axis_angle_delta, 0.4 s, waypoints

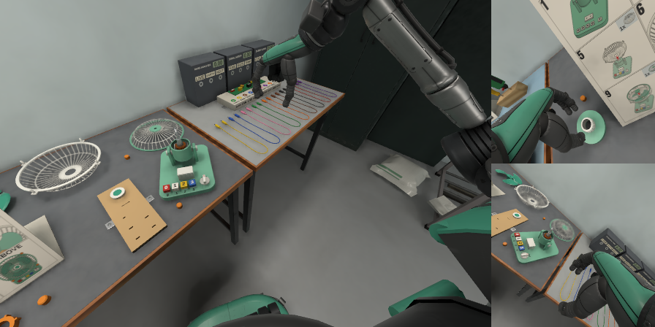R 500 -221 328, 1 0 -100, 82 58 0, 62, tips 15 8 125, 24 85 126, 7 86 126, -10 40 66, -21 39 59. L 155 804 78, -1 0 -100, -81 -59 1, 42, tips 15 -18 125, 24 -75 126, 6 -75 125, -10 -40 66, -21 -40 59. Base. Camera 120 -25 529, 65 -23 -72, -30 -95 3

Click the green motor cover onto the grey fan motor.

right position: 0.0 -0.1 0.0; gripper: 6.2; thumb: 0.0 0.0 0.0; index: 0.0 0.1 0.0; middle: 0.0 0.0 0.0; ring: 0.0 0.0 0.0; little: 0.0 0.0 0.0
left position: -0.1 0.1 -1.5; rotation: 0.78 -0.40 0.47 0.4; gripper: 4.2; thumb: 0.0 0.0 0.0; index: 0.0 0.0 0.0; middle: 0.0 0.0 0.0; ring: 0.0 0.0 0.0; little: 0.0 0.0 0.0
base: 0.0 0.0 0.0
